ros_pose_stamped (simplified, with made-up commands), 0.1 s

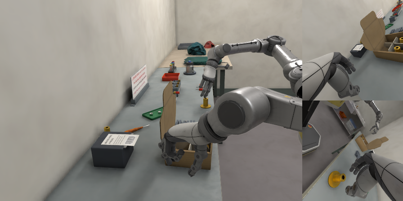R 536 -351 81, 37 2 -93, -6 100 0, 44, tips 14 21 134, 26 81 135, 7 81 135, -11 43 71. L 517 447 156, 17 -8 -98, -90 40 -19, 45, tips 14 -20 134, 25 -81 135, 7 -81 135, -11 -43 72. Base. Camera 418 958 509, 29 -90 -33, -96 -29 -7
right_pose: {position: {x: 0.5359, y: -0.3507, z: 0.0813}, orientation: {x: -0.028, y: 0.982, z: 0.006, w: 0.189}}
right_gripper: {position: 0.0443}
right_thumb: {thumb_x: 0.0137, thumb_y: 0.0206, thumb_z: 0.1340}
right_index: {index_x: 0.0258, index_y: 0.0812, index_z: 0.1352}
right_middle: {middle_x: 0.0069, middle_y: 0.0810, middle_z: 0.1355}
right_ring: {ring_x: -0.0106, ring_y: 0.0432, ring_z: 0.0709}
left_pose: {position: {x: 0.5173, y: 0.4473, z: 0.1556}, orientation: {x: -0.542, y: 0.835, z: -0.081, w: 0.049}}
left_gripper: {position: 0.0445}
left_thumb: {thumb_x: 0.0136, thumb_y: -0.0203, thumb_z: 0.1338}
left_index: {index_x: 0.0253, index_y: -0.0807, index_z: 0.1353}
left_middle: {middle_x: 0.0066, middle_y: -0.0813, middle_z: 0.1351}
left_ring: {ring_x: -0.0111, ring_y: -0.0432, ring_z: 0.0718}
base: {forward: 0.0000, left: 0.0000, turn_left: 0.000}

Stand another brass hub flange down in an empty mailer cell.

right_pose: {position: {x: 0.5340, y: -0.3508, z: 0.0786}, orientation: {x: -0.028, y: 0.982, z: 0.006, w: 0.188}}
right_gripper: {position: 0.0399}
right_thumb: {thumb_x: 0.0142, thumb_y: 0.0241, thumb_z: 0.1340}
right_index: {index_x: 0.0258, index_y: 0.0782, index_z: 0.1352}
right_middle: {middle_x: 0.0069, middle_y: 0.0774, middle_z: 0.1355}
right_ring: {ring_x: -0.0106, ring_y: 0.0434, ring_z: 0.0708}
left_pose: {position: {x: 0.5172, y: 0.4471, z: 0.1557}, orientation: {x: -0.542, y: 0.835, z: -0.081, w: 0.049}}
left_gripper: {position: 0.0446}
left_thumb: {thumb_x: 0.0138, thumb_y: -0.0198, thumb_z: 0.1336}
left_index: {index_x: 0.0253, index_y: -0.0804, index_z: 0.1353}
left_middle: {middle_x: 0.0067, middle_y: -0.0817, middle_z: 0.1352}
left_ring: {ring_x: -0.0111, ring_y: -0.0432, ring_z: 0.0720}
base: {forward: 0.0001, left: 0.0001, turn_left: 0.000}
